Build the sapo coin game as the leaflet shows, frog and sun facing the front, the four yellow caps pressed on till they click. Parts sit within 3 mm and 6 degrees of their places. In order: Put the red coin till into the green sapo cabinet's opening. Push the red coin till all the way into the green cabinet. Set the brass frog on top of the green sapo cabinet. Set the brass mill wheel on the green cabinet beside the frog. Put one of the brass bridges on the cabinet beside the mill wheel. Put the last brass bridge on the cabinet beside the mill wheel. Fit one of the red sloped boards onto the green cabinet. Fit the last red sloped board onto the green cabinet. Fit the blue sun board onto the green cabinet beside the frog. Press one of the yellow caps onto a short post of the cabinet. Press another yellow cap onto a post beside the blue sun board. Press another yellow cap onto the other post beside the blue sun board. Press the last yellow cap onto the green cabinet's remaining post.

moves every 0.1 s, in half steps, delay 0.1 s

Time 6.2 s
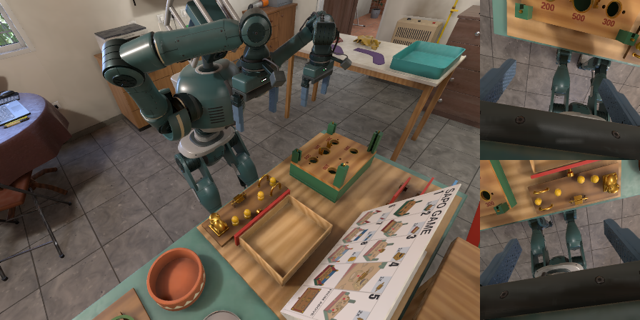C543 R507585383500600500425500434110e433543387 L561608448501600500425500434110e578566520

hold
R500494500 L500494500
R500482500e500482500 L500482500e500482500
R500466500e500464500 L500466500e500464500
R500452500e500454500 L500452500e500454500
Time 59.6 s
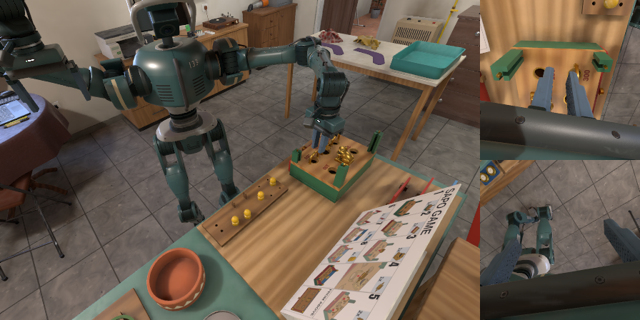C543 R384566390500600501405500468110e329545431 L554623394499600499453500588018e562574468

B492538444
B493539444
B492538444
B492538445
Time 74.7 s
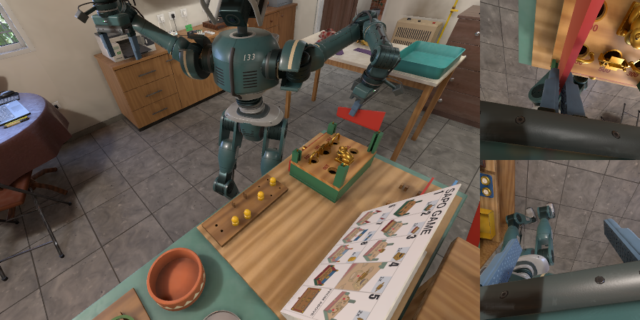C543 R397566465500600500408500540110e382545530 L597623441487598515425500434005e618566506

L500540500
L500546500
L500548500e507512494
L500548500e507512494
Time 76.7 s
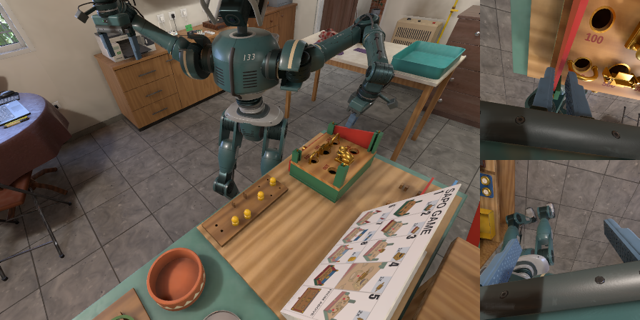C543 R397566465500600500408500540110e382545530 L598627439487598514427500432016e619567505

L524468448500470500500
L528492433500462502500
L530500430500460500500
L530500432500460500500
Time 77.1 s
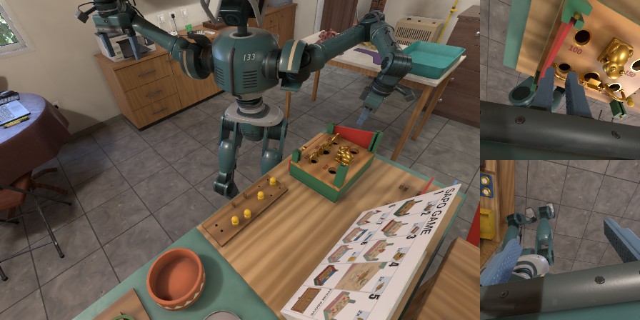C543 R397566465500600501408500540110e382545530 L603625427483598511445500416016e622565496

L530498432500460500500
L530500432500462500500
L532502432500462498500
L532500432498462498500e510512451
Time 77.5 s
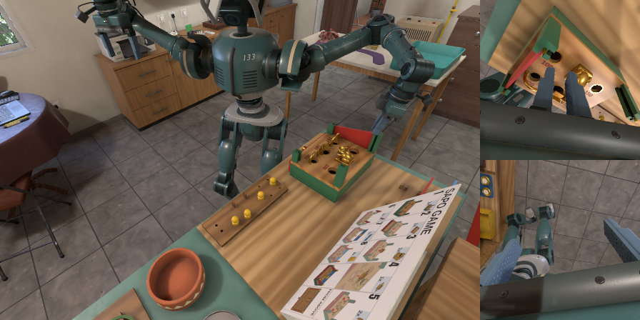C543 R397566465500600500408500540110e382545530 L609625413480598506472501404016e624565484

L532500432498460498500
L530500432498460500500
L530500430500460500500
L530502432500462500500
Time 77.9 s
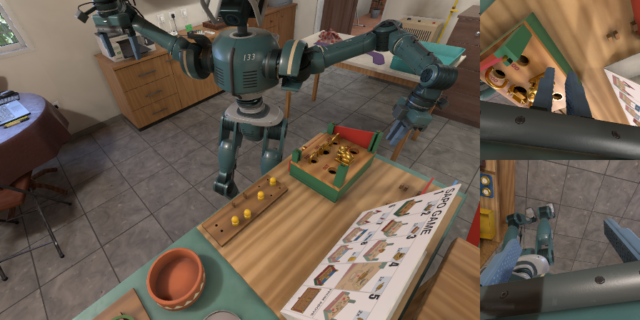C543 R397566465500600500408500540110e382545530 L616624398479598500501500400016e626567473

L532506432500462498500
L532510432498460498500
L532514432498460498500
L532518432500462500500
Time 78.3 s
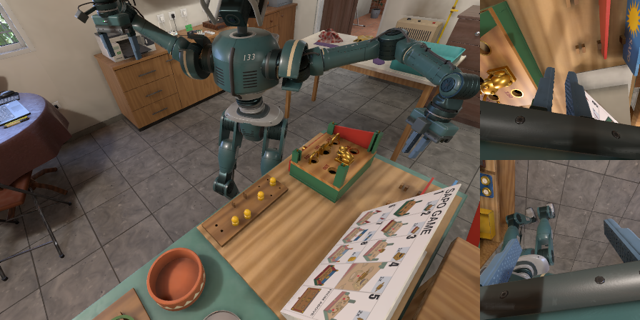C543 R397566465500600500408500540110e382545530 L623626383480598494530500405016e626571461

L532522432500462500500
L532526432500462498500
L532530432500462498500
L528528441498466498500
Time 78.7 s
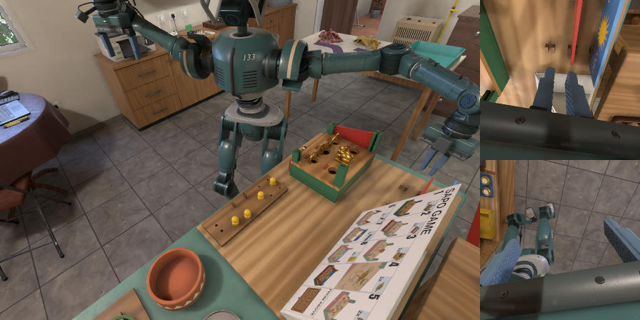C543 R397566465500600500408500540110e382545530 L630633366483598489559501419016e623580448

L523524454498472498500
L515512472500484498500
L504504489500494500500
hold
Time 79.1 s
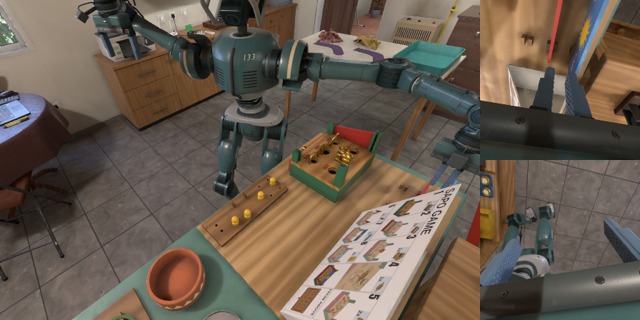C543 R397566465500600500408500540110e382545530 L633635361484598487567501426016e621586441

L500500500
hold
L497518507
L491544516
L489564523
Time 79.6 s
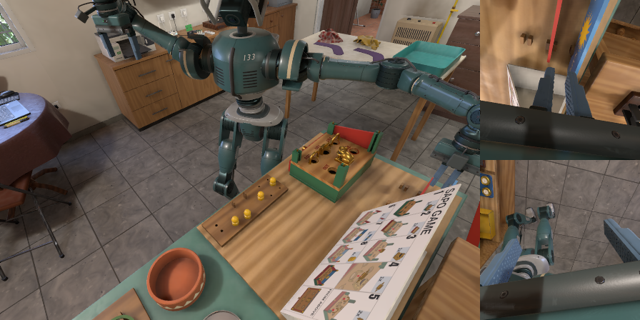C543 R397566465500600501408500540110e382545530 L632638362484598486567500426016e622584443

L491574522
L495572513
L497564507500500498500
L498556500
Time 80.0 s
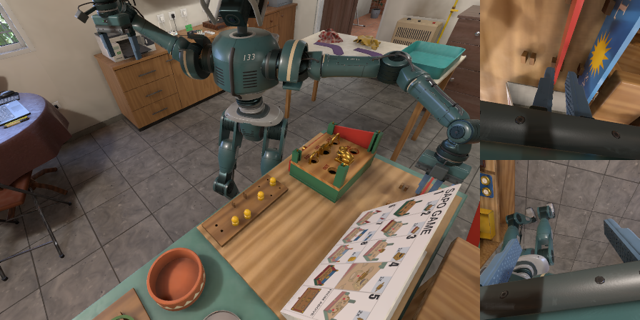C543 R397566465500600501408500540110e382545530 L630653366484598486567500426016e622583445

L500550500
L502534500
L500516500
hold
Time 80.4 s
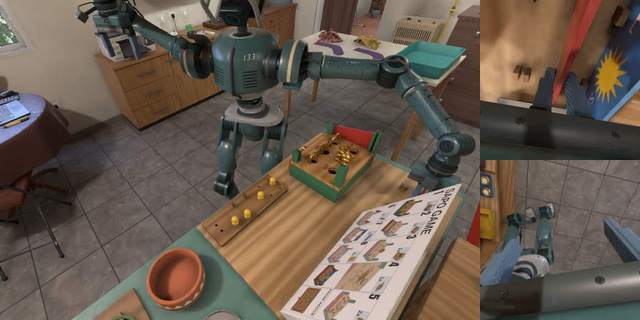C543 R397566465500600501408500540110e382545530 L630662366485598486567500426016e622585443

hold
L500498500500500500484
hold
L500500500
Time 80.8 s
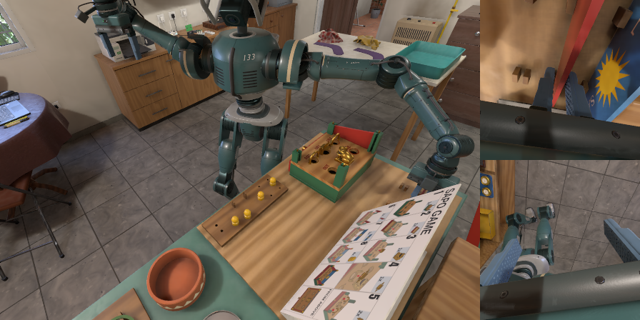C543 R397566465500600501408500540110e382545530 L630662366485598486567500426010e622585443

hold
L500500500
L500482500
L500458500
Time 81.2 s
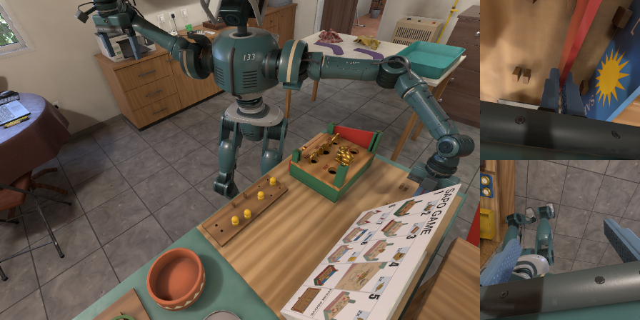C543 R397566465500600501408500540110e382545530 L630662366485598486567500426005e622585444

L500434500
L498420500
L492408502500506502500
L483404506500514502500
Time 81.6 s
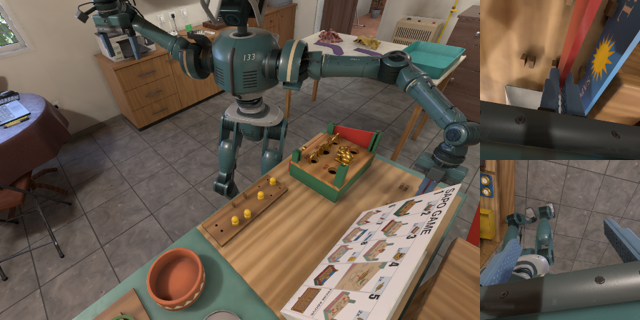C543 R397566465500600501408500540110e382545530 L630647366485598486567500425005e623580447

L472418512500522500500
L459440519500532500500
L453454520500538500500e505496513
L451460521500538502500e504500509
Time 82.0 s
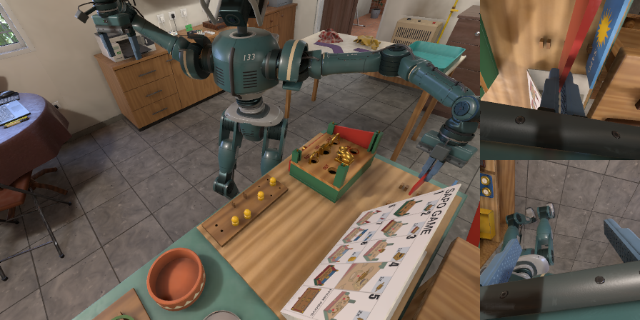C543 R397566465500600501408500540110e382545530 L623631369483598489551499414005e624577451

L452460523500538502500e502494510
L452460523500538500500
L450462523500538500500
L449464521502538500500
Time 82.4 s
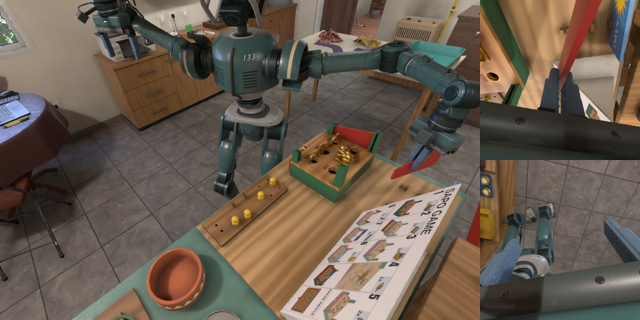C543 R397566465500600501408500540110e382546530 L613622374480598494525499403005e624576453

L446470524502538502500
L440476527500538502500
L433486531500538502500
L426494534500538500500
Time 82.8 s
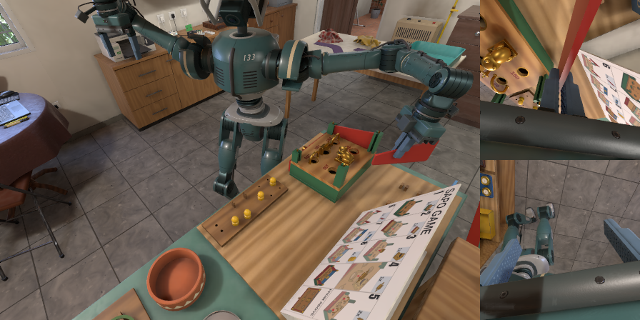C543 R397566465500600501408500540110e382545530 L601616380480598500496499400005e624576453

L421500533500538500500
L422502535500538500500
L422502535500540502500
L422502535500538502500
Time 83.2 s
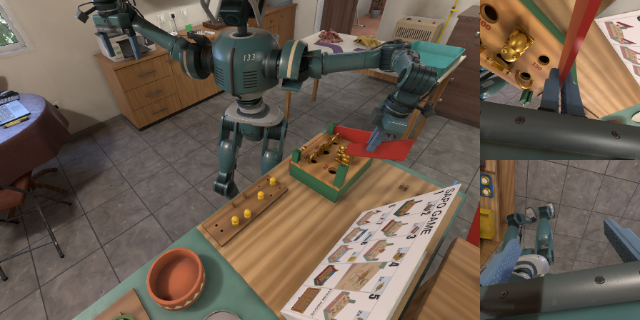C543 R397566465500600501408500540110e382545530 L584616388481598506468499405005e624577452

L422502535502538502500
L422502535502538500500
L422502535500538500500
L424504535500538502500
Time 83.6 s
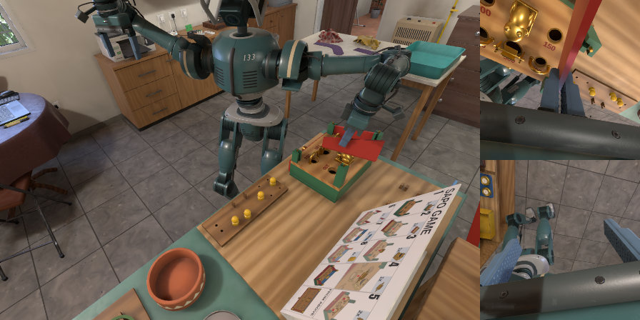C543 R397566465500600501408500540110e382546530 L568617396484598511442500418005e622582445

L433502529500532502500
L445502522500526500500
L468500515500516500500
L489500506
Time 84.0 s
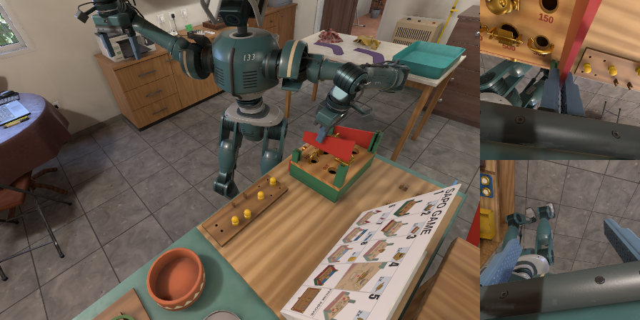C543 R397566465500600501408500540110e382546530 L555617401486598514426499433005e618589436

hold
hold
hold
hold
L500500500
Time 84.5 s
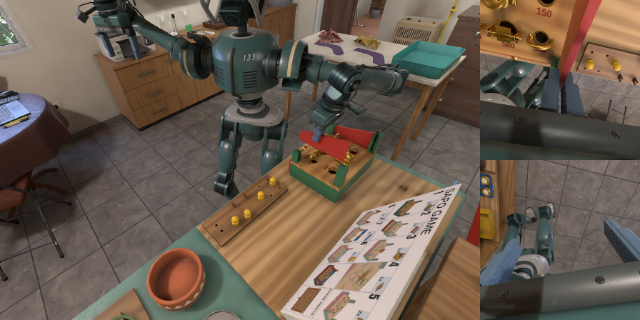C543 R397566465500600501408500540110e382546530 L554617402486598515425499434005e618589436

L498502500
hold
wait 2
L502512500
L502524502
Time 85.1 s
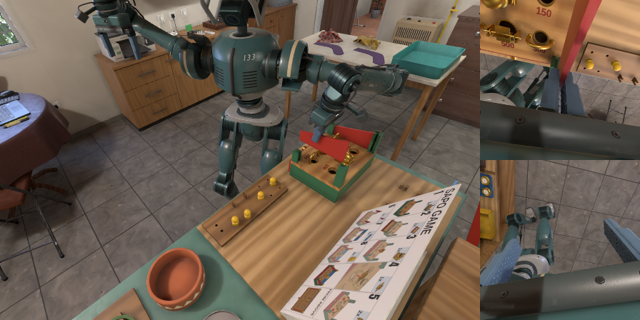C543 R397566465500600501408500540110e382546530 L554618402486598515425499434005e619589437

L502526502498500500500
L500522500
L500530500
L500538500
